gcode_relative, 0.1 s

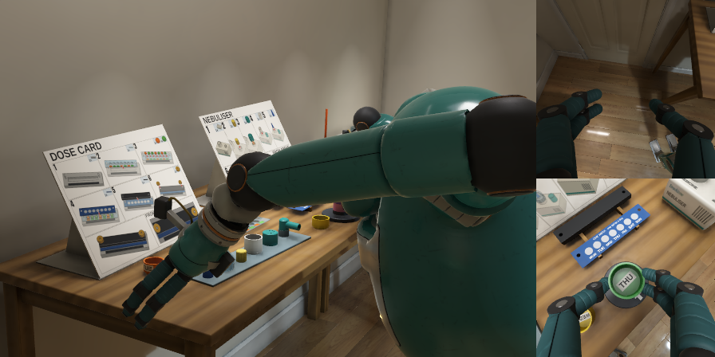R 153 -704 106, 19 -51 -84, -91 -40 3, 38, tips 0 -27 145, 12 29 146, -12 27 146. L 451 342 204, 58 -21 -79, -34 -94 0, 65, tips 0 42 146, 12 -40 147, -12 -40 147. Base. Camera 257 1186 602, 5 -97 -25, -100 -6 3

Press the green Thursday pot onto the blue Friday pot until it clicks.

T1 G91 G1 X0.0 Y0.0 Z0.0 A0.0 B0.0 C0.0 S23.3
T2 G91 G1 X0.0 Y0.0 Z0.0 A0.0 B0.0 C0.0 S65.4
